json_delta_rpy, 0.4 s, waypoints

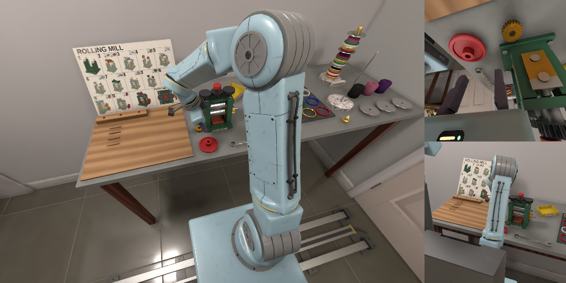R 491 86 99, -1 -34 -94, 100 0 -1, 50. Base. Camera 14 166 556, 61 -16 -78, -25 -97 0

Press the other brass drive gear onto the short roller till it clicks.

{"arm": {"position": {"x": 63.1, "y": 12.7, "z": -32.0}, "rotation": {"roll": -9.5, "pitch": -0.2, "yaw": -0.1}}, "base": {"forward": 0.0, "left": -0.1, "turn_left": 0.0}}
